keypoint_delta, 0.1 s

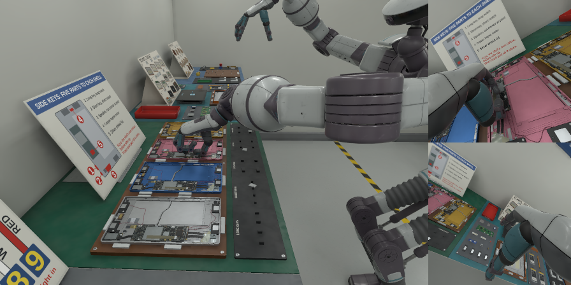R 183 83 1377, 0 100 0, -100 0 10, 119, tips 21 -14 152, 30 130 154, 6 130 155. L -85 439 878, -16 98 5, 99 16 5, 4, tips 24 -41 132, 26 -78 136, 9 -54 92. Base. Camera 444, 0 41 91, 100 1 0

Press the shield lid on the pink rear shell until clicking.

R498501500500499500500500500 L498501499504501500495499500t500505505i500500500m500500499
